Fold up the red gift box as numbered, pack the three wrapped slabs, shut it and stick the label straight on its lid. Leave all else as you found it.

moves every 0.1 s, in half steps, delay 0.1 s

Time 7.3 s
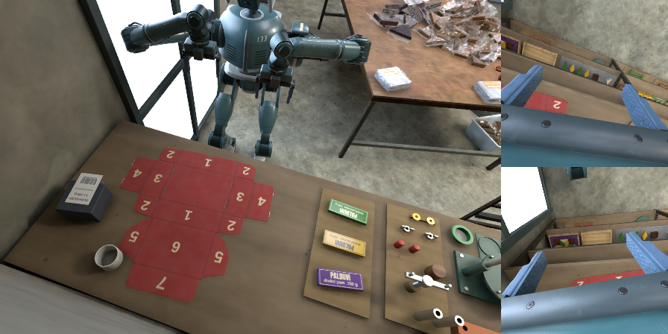C555 R466665477500600499599499484110e401645495 L534669450500600501599500483110e605628470

hold
R500498500 L500498500
R500490500e500490500 L500490500e500490500
R500480500e500480500 L500480500e500480500
R500472500e500472500 L500472500e500470500
R500464500e500464500 L500464500e500464500
R500456500e500458500 L500456500e500458500
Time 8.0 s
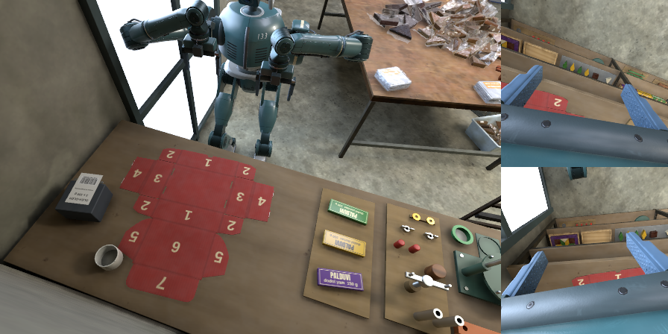C555 R466661477500600499599500484110e401641495 L534665450500600501599500483110e605624470

R500448500e502454500 L500448500e498456500
R500454500e502458500 L500454500e498458500
R500458500e500458500 L500458500e500460500
R500460500e500458500 L500460500e500460500
R500460500e500460500 L500460500e500460500
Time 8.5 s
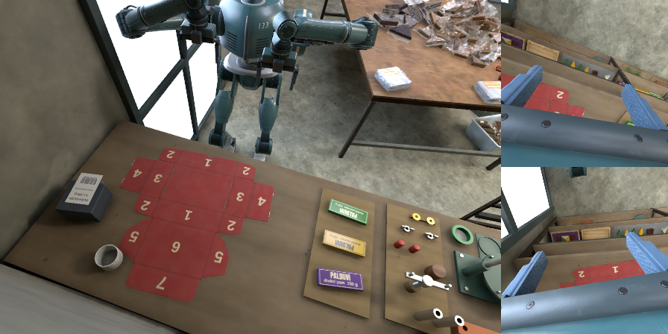C555 R466648477500600499599500484110e402629495 L534652450500600501599500483110e605612470

R500462500e500462500 L500462500e500460500
R500460500e500460500 L500460500e500460500
R500462500e500460500 L500462500e500460500
R500460500e500460500 L500460500e500460500
R500460500e500460500 L500460500e500460500
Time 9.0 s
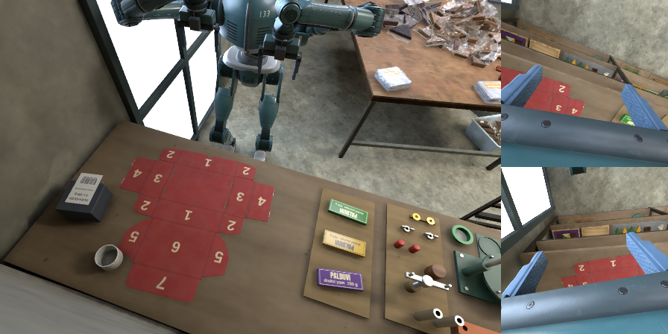C555 R466637477500600499599500484110e402617495 L534641450500600501599500483110e605601470

R500460500e500460500 L500460500e500460500
R500462500e500460500 L500462500e500460500
R500460500e500460500 L500460500e500460500
R500460500e500460500 L500460500e500460500
R500460500e500460500 L500460500e500460500
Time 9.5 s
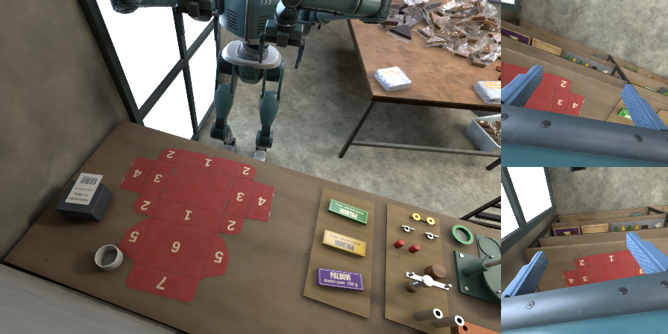C555 R466626477500600499599500484110e402606495 L534630450500600501599500483110e605589470

R500462500e500460500 L500460500e500460500
R500460500e500460500 L500460500e500460500
R500460500e500460500 L500460500e500460500
R500462500e500460500 L500462500e500460500
R500462500e500460500 L500462500e500460500
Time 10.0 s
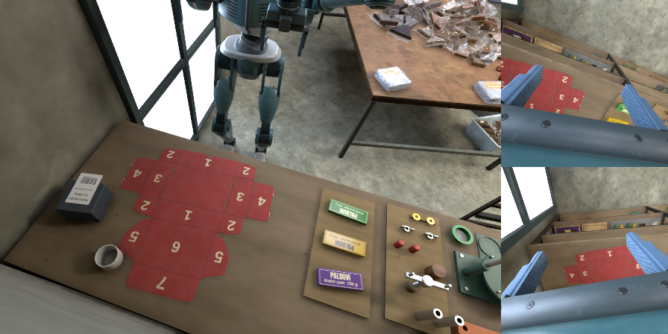C555 R466614477500600499599499484110e402595495 L534619450500600501599500483110e605578470

R500460500e500460500 L500462500e500460500
R500464500e500462500 L500464500e502462500
R500474500e498468500 L500474500e501466498
R500484500e498480500 L500484500e501478498
R500498498500500500500 L500496500e498498500
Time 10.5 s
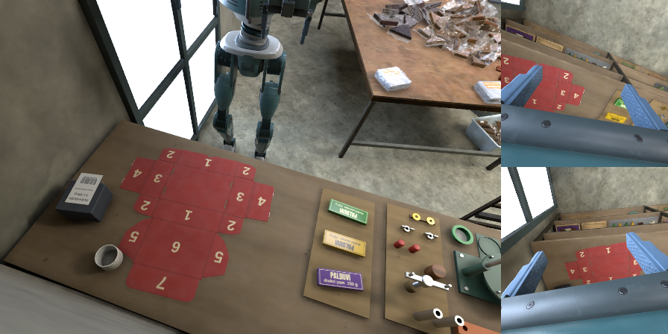C555 R466606477501600500599499484110e402586495 L534610450500600500599500483110e605568470

R500498500
hold
L500500500
hold
hold
B504504497
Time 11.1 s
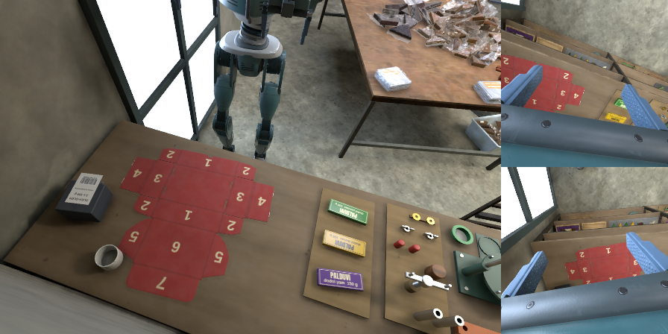C555 R466606477501600500599499484110e402586495 L534610450500600501599500483110e605568470

B512509493
B522516488
B530521484
B536526480
B541530477
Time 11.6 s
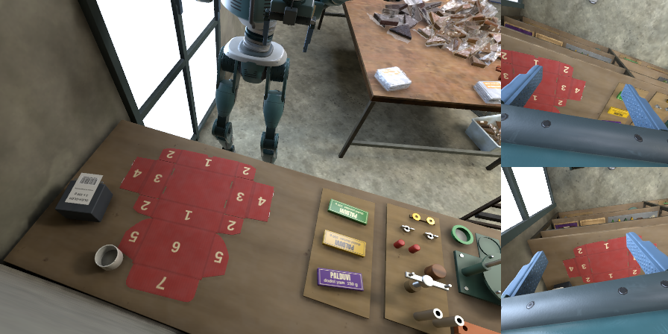C555 R468605468501600500598499480110e404585490 L535610437500600501598500479110e607568457

B544532476
B545532475
B544532475
B542530476
B539528478
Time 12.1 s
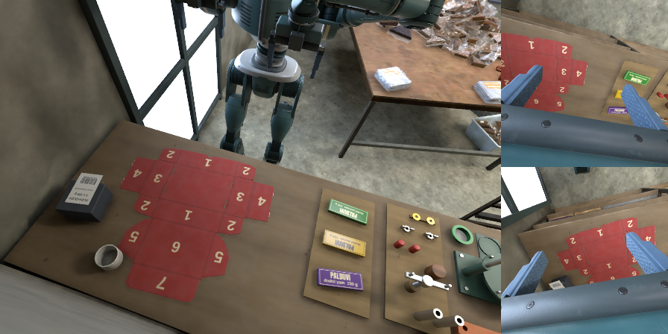C555 R473606445500600500596499471110e412586473 L537610408500600501595500470110e610568422

B533524482
B525519486
B518513490
B510507494
hold
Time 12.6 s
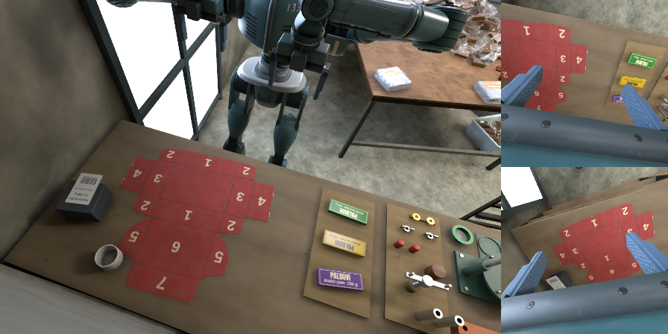C555 R475606430500600500594500465110e416586461 L537610390500600501593500464110e611568397

hold
hold
hold
hold
hold
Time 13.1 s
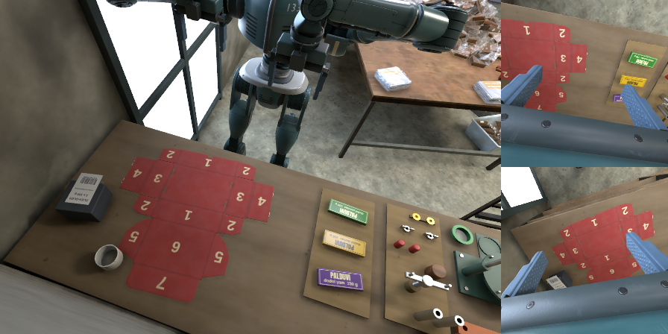C555 R475605431500600500594499465110e416585461 L536610390500600501593500464110e610568396

hold
R513528501514516480460e487518514 L486532510517476504490
R525554502529532460460e473546525 L471564518535450510500
R527560499535540452460 L463574518543438508500
R529554501538544453460 L463568518543436506500
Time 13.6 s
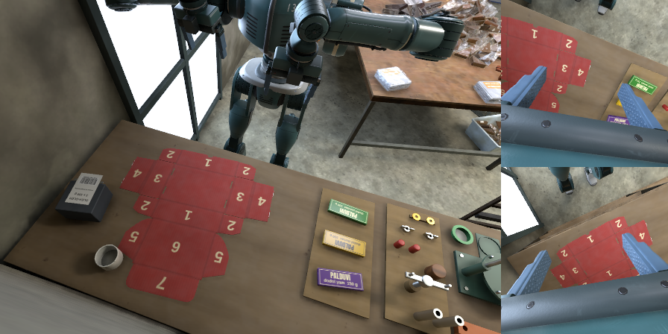C555 R479613431521597512586487450095e413590463 L532619393494598518599508489100e610572394

R531548500538546455460 L466564519544434503500
R530544496541548459460 L465560515544430501500e503538489
R527542493545552460460 L461558508545428497500e504536491
R526540489549554459460 L458554505546424495500e506538492
R523538484552556460460 L456552499549422492500e504540493
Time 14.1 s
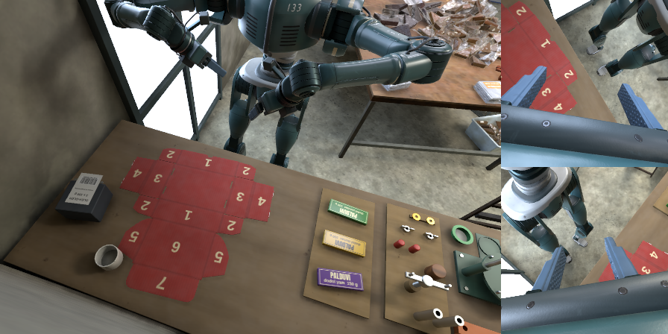C555 R487626429567570525546488412050e408607472 L522636397472584546583497555100e610584390

R521538478557558463460 L454550491551420491500e502538493
R517538471559558464463 L452548483553418489500
R514542467563558463500 L450548473554414486500
R511546462567558464500 L448548466556414486500
R506550459570558466500e499530537 L446546458560414485500
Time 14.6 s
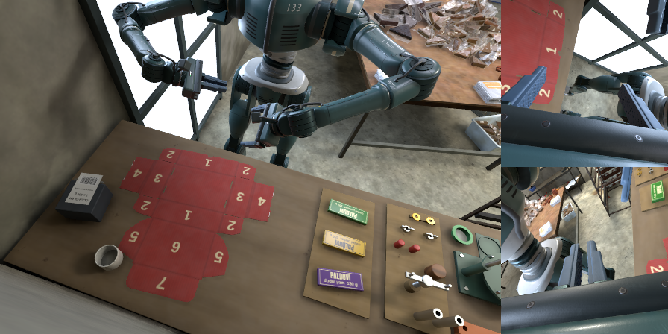C555 R492637422596529506495536407005e406620484 L508649392441563550519451585100e610594388

R503556456574560465500e503530534 L445544448563412486500e484526496
R501560454575558462500e506534532 L445542440565410488500e480522493
R499564457575556462500 L446542433566410492500e475524492
R498568459577554462500 L447544423561410495500
R497572466577552462500 L453546403546408501500
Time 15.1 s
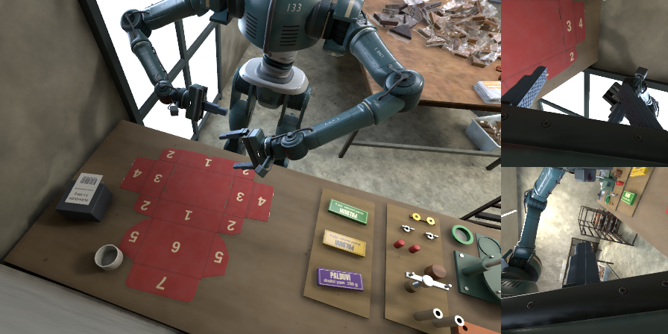C555 R492654409593504463481591464000e407630493 L493662376416549522457414527100e605602386

R498576469575552462500 L457546387532408504500
R501586481571554463500 L468540382522408505500
R505592495564554469500 L477534386518408506500
R493582506556554476500 L482530414526414512500
R478568512551556481500 L483526442536422520500
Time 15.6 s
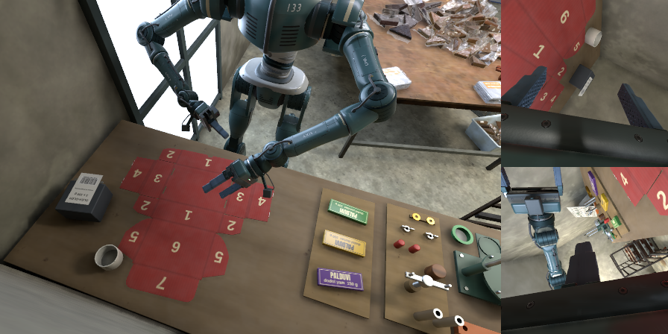C555 R492677404566514426516594532000e414645502 L484674346421548461467414462100e593611385

R450560523550556485500 L481526466544426526500
R422556532551558489500 L477526483551426530500e447546511
R414550543549556483500 L475530500553428530500e444542514
R425544552549550475500 L476532512551430530500e445542518
R437540559552546468500 L482534525551432528500
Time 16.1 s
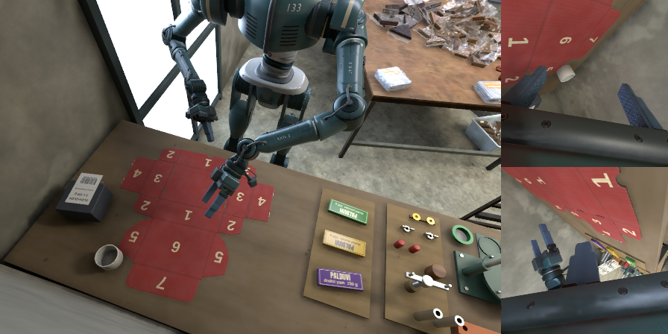C555 R475693413527546415554566553000e431658527 L478683340447557438529443423100e579624387

R450534564549542467500 L482532534548436525500
R460528572547538467500 L483534546547438521500
R466524577547534467500 L483534556546438519500
R476518583548532471500 L486532566545440515500e447520526
R483512587549530473500 L486530574544442510500
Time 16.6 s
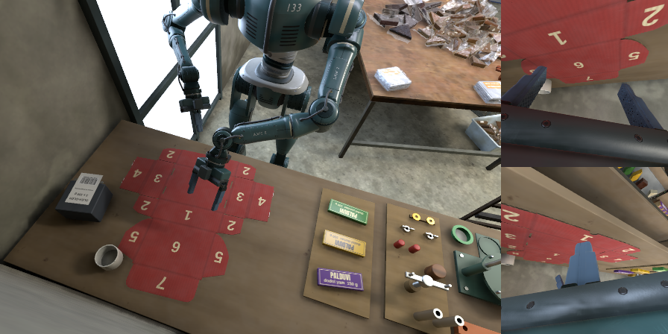C555 R463701433518575436587518546000e430650539 L474693353471577444581488442100e564634394

R489506561532520481500 L489520554530460505500
R496502524513508493500 L495508522
L500502502502498501500
hold
hold
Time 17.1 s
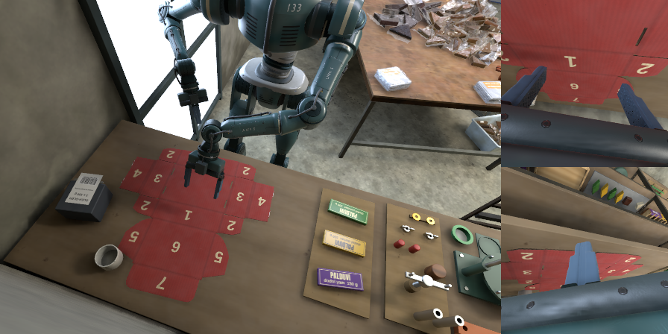C555 R461702444520584449593500537000e426643542 L472696362481586453593500462100e556637399

R505508503 L496528491
R514516505 L493568479
R520522507 L492584477
R520522507 L494574483
R520522507 L498554490
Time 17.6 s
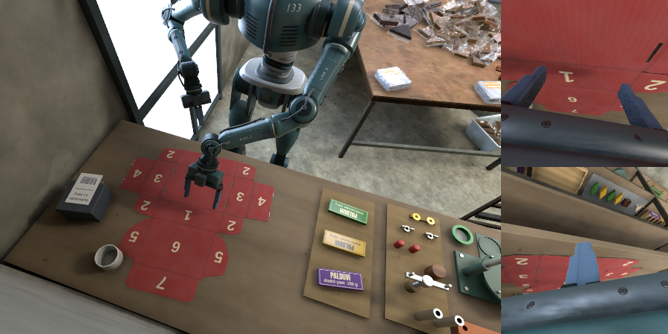C555 R464706445520584449593500537000e429646543 L471710358481586453593500462100e552641403

R520520507 L499538496
R520520507 L509524518503500497500
R520524505 L524522547511500493500e532512488
R517524504 L536522569516502490500
R518524506 L542524576519502487500
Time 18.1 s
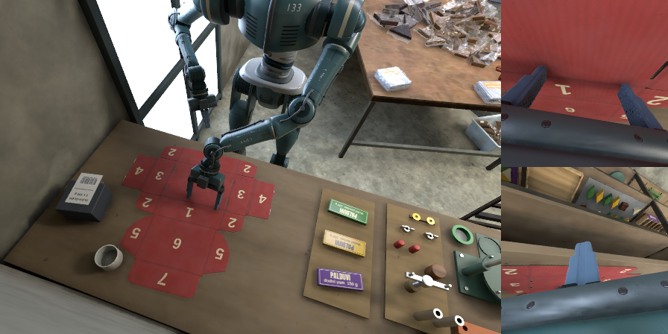C555 R470712447520584449593500537000e435650545 L472715363480588456593502462100e551643405

R515526502 L540524576519500487500
R513528501 L540524576519500487500
R510528498 L540526576521502486500
R510528498 L542526576521502486500e525512500
R506518499 L534524560516502490500
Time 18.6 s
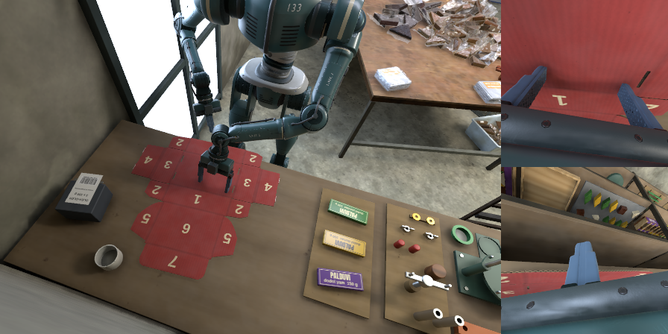C555 R474719447520584449593500537000e440654545 L481715381486594469593502462100e562647403

R504506499
L512524515
hold
R498500499
R494500483
R489500464500502500500
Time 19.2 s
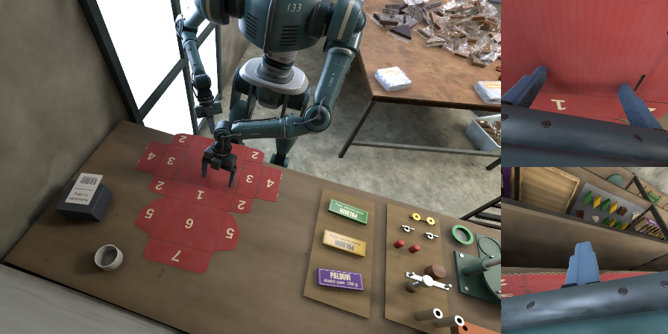C555 R474721447520584449593500537000e441656545 L483715385487595472592502462100e564648402

R489500457
R491500463
R494486477
R498464490
R498450492
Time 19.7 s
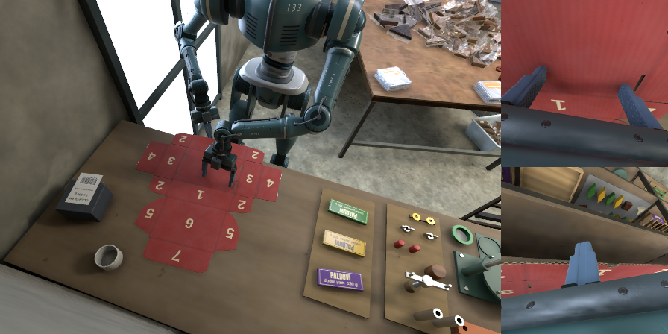C555 R472720438520584449593500536000e441660538 L483715385487595473593502462100e564648402

R496446484
R493444471
R490446459
R487456456
R483468459
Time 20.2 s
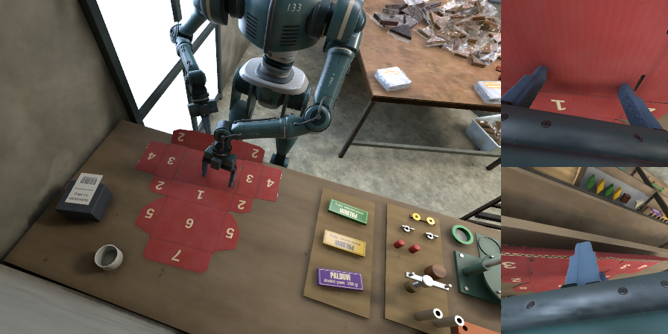C555 R471706434520584450593500536000e436660533 L483715385487595473593502462100e564648402

R483478457
R481484449
R481494443501502506500
R481502443503502512500
R485512448502500514500
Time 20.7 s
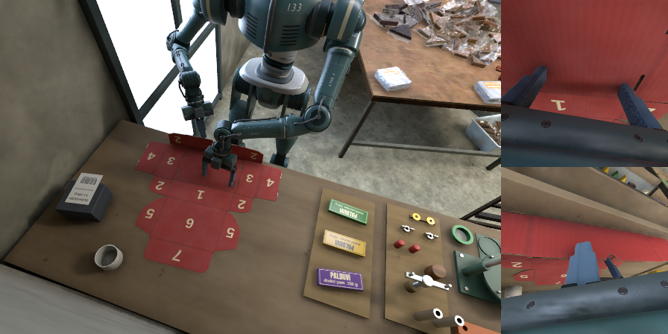C555 R468700422519584450593501536000e435663521 L484715385487595473593502462100e564648402

R486518454502500514500
R490526468503502514500
R493530481502502510500
R496530493501500506500
R499528496501500504500
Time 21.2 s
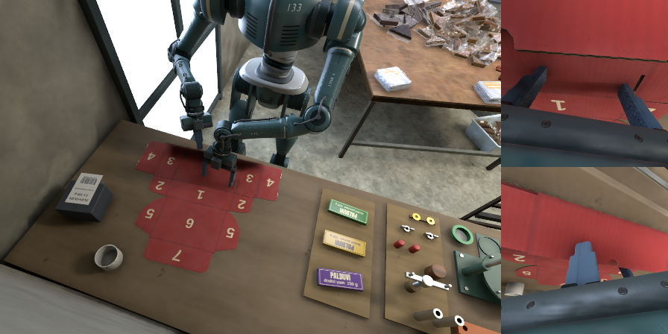C555 R465704412509587451593511536000e438668510 L484715385487595473593502462100e564648402

R499524496
R499520494502500501500
R499518494
R499518494505500503500
R498520492
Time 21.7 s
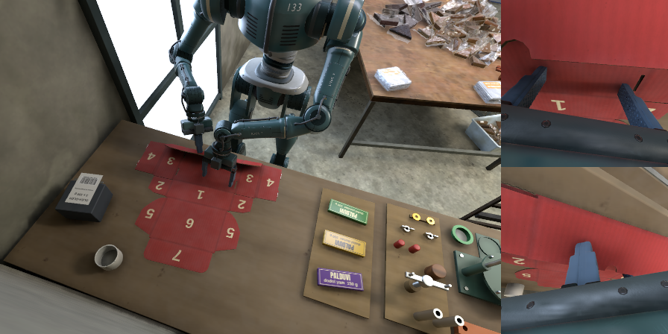C555 R464707411506587451592514536000e439668509 L484715385487595473593502462100e564648402

R498520492503500503500
R498520492503500503500
R498522492
R498522490
hold
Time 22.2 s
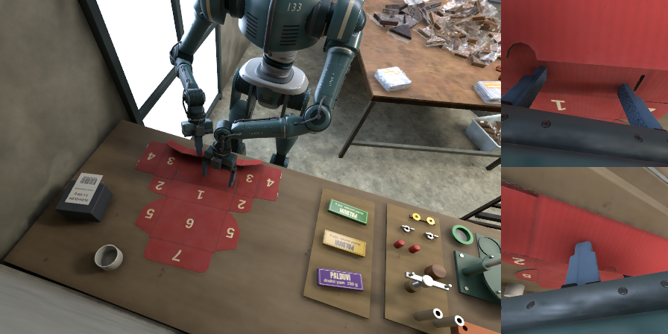C555 R464709410504587452592516536000e439669507 L484715385487595473593502462100e564648402

R498520490
R498520490
R498518490502500501500
R497518488
hold
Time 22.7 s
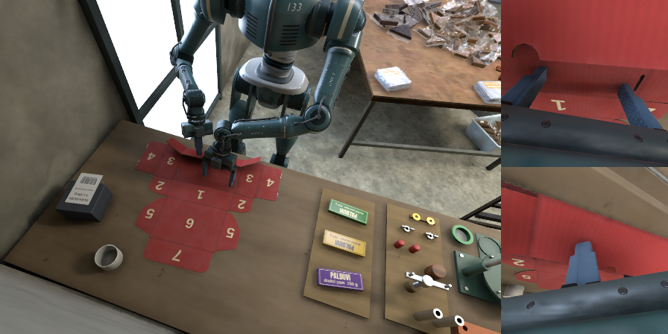C555 R464709409503588452592516535000e440669506 L484715385487595473593502462100e564648402

hold
hold
hold
hold
hold
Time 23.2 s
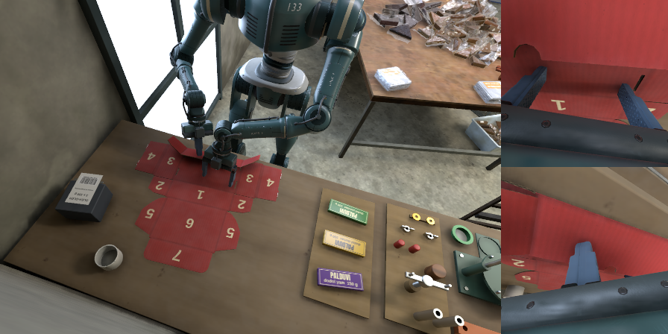C555 R464710409503588453592516535000e440669506 L484715385487595473593502462100e564648402

hold
hold
R491468515500500498500
R481422532499502496540e473482525
R463406524500514485540
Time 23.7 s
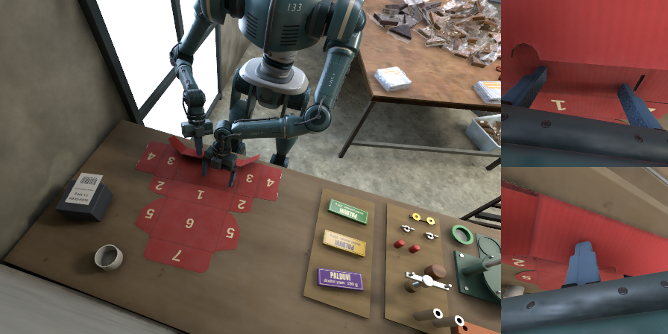C555 R464707410503588453592515535000e439669507 L484715385487595473593502462100e564648402

R447414501504528476540
R434448469513534478540
R429480446523536484540
R429506431531534490540
R429520423536530495540
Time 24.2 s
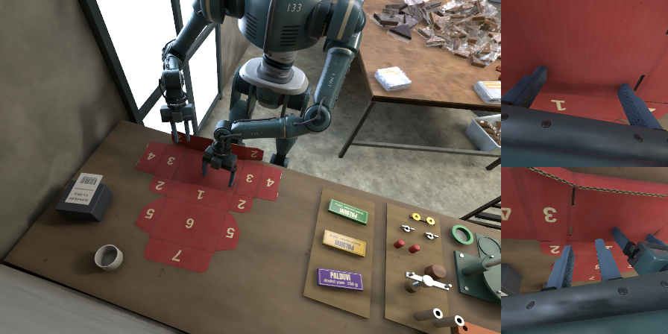C555 R449689408507591460599498512035e433665499 L484715385487595473593502462100e564648402

R435532422536528495536
R442538424534526496500
R457546435529520499500
R472556445523514500500
R482560453520512499500
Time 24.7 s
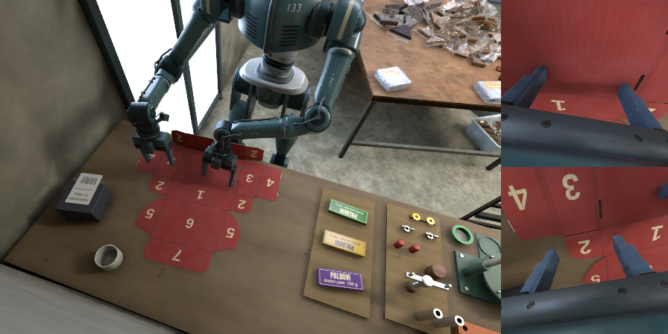C555 R432697388505599489599493484080e436657467 L484715385487595473593502462100e564648402

R489540472512506499500
R495518489
hold
hold
hold
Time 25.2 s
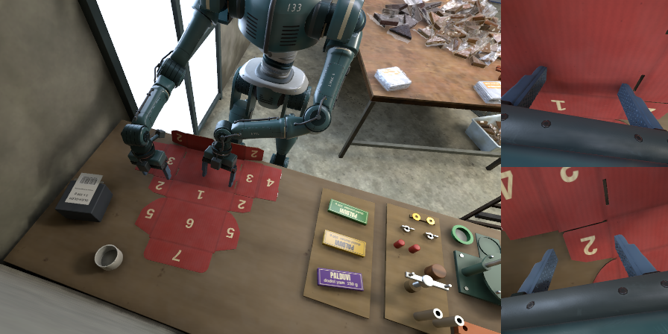C555 R430705381507600499597493479080e441651456 L484715385487595473593502462100e564648402

hold
hold
R498504499
hold
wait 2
R497528495
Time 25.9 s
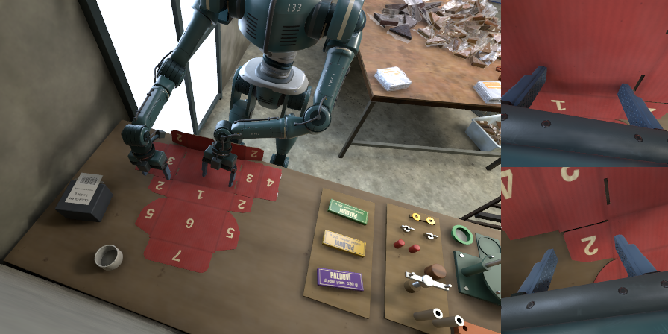C555 R429706381506600498597494479080e441651456 L484715385487595473593502462100e564648402

R496552493
R499548494
R501530496
R513516495
R525504494
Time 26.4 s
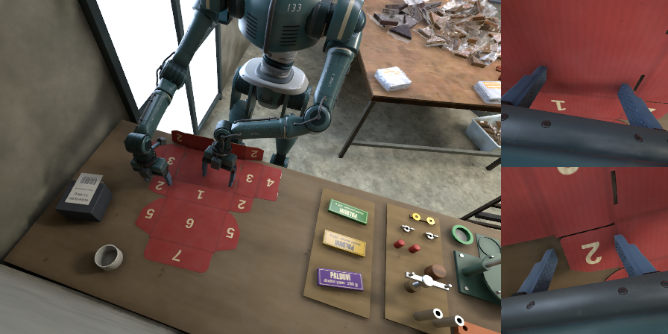C555 R429715380506600499597494479080e443651453 L484715385487595473593502462100e564648402

R519502495
hold
R506502499
hold
hold
R506502499
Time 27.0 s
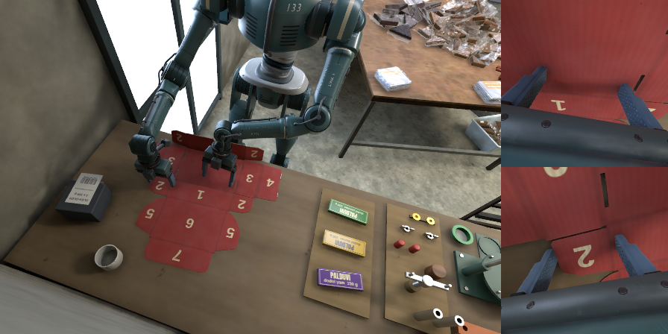C555 R432715379505600498598495479081e444652453 L484715385487595473593502462100e564648402

R506504499
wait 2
R508492498501502498500
R510476498
R514462497
R519456495
R531456492
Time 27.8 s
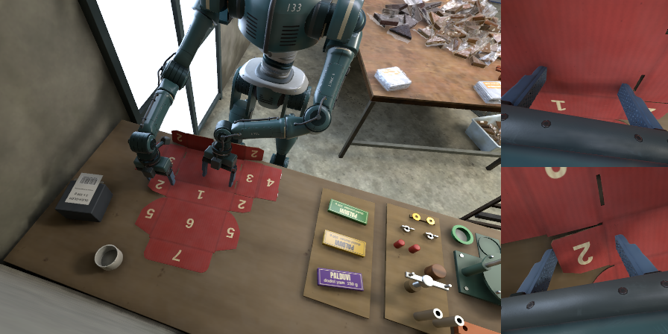C555 R433710379505600499597495478082e444652454 L484715385487596473593502462099e564648402

R541456490499500496500
R552462487498500492500
R560470485498500486489
R564482486497498480500
R563496486494498475476
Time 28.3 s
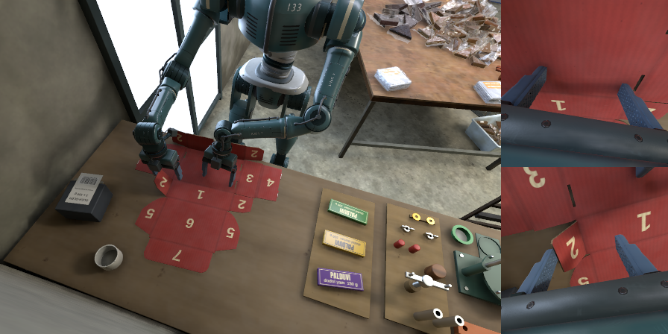C555 R443698377508600498597492477080e445651452 L484715385487595473593502462099e564648402

R554516486495500472500
R547532488495500470482
R529548491495500472500
R518550491494500477493
R511550495496500483500
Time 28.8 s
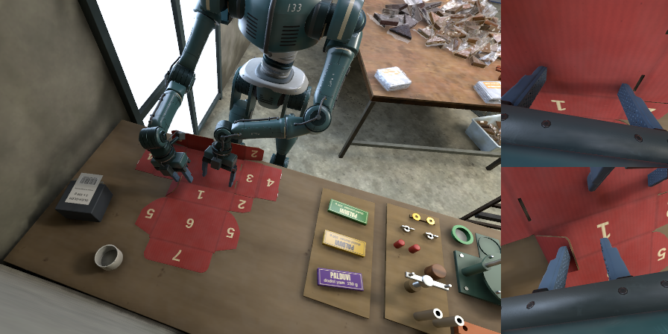C555 R456702374531595493593469479044e450654452 L484715385487595473593502462099e564648402

R507546496497500488500
R503528497499500494500
R500504498500500500500
R488472501503500514500
R472448503506500525496
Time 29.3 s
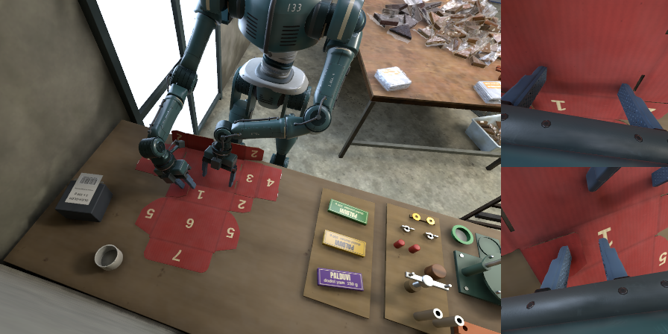C555 R458710373539592491589460480040e452655451 L484715385487596473593502462099e564648402

R443454504506500533500
R423474505508500539484
R433490511509500537500
R454498516508500533485
R476504512505500519500
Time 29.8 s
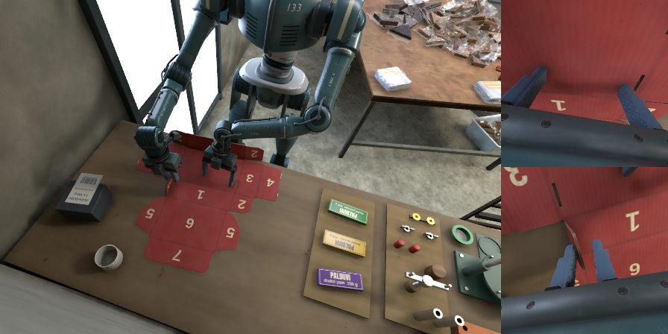C555 R444700375509600498597491478024e447651451 L484715385487596473593502462099e564648402

R487504505502500508485
hold
hold
hold
hold
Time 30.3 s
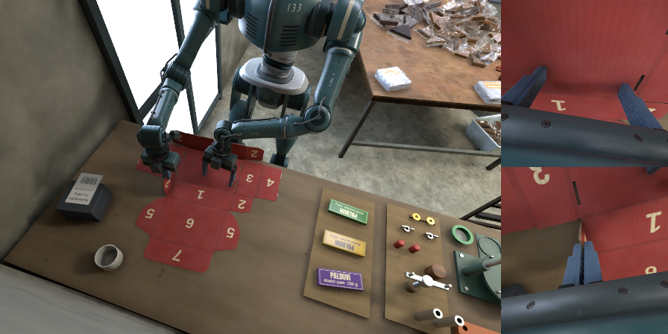C555 R440700377499600500598500478002e446651452 L484715385487596473593502462099e564648402

hold
R502498514494500500500
R506494532486500502500
R509494543484500502500 L507524504503500495500
R511498545486500503500
R511506543486500503500
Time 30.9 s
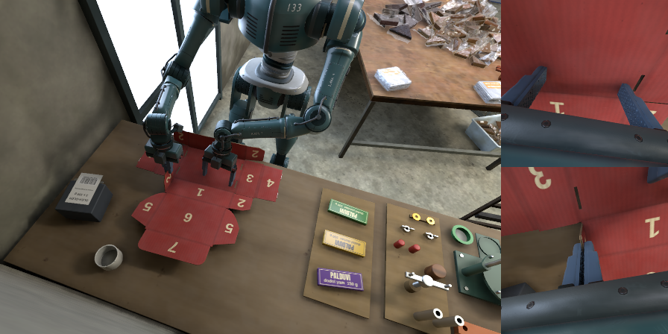C555 R441699383497599487597500478002e443658462 L484715386487596475592502461100e564648402

R513512542488498501500
R513520544488498501500
R513528542488498501500
R512536540490496501500e492516566
R509544537490498501500 L508522498
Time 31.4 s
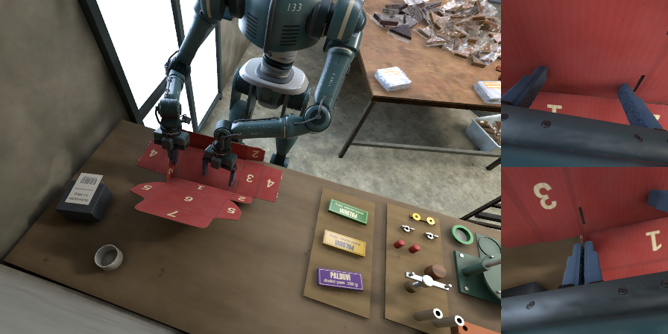C555 R443701393493595470597500477003e440666481 L484715386487596475592502460100e564648402

R508550533488498503500
R509556527488498503500
R507558519488498503500
R505556511488498501500
R503548503
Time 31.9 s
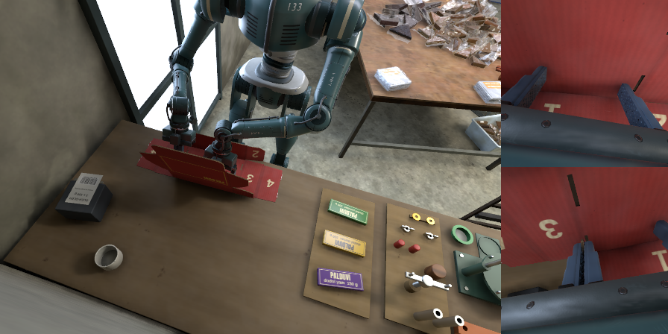C555 R445710401489589455597501477003e441670498 L484715386487596474592502461099e564648402

R501538498
R500526494503500497500
hold
hold
R500520494 L526478512499504496460
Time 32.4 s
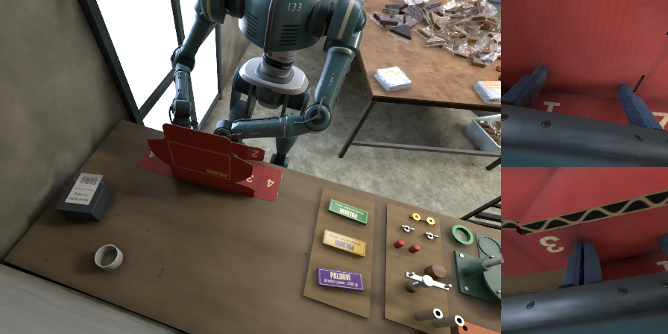C555 R445714401489588453597501478002e442670501 L484715386487596474592502461099e564648402

R500524494 L548438525498512499460
L568434526495528503460
L593466524491542504460e621480471
L598486512490548509460e634476483
L591494502488548511460e635470495
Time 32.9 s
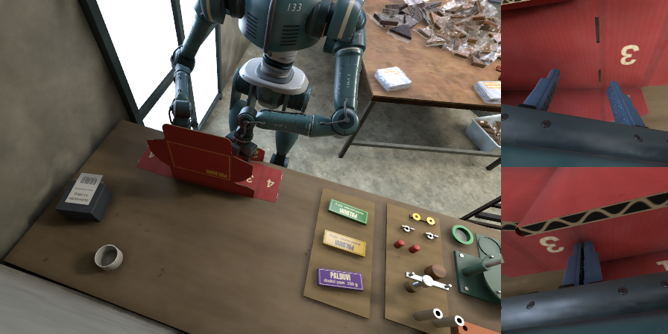C555 R445714401489588453597501478002e442671501 L502704392478594473580501440063e584645396

L580498488487546516460
L570502474488544519460
L565506465489544523460
L556506459489542523500
L538506445490538519500
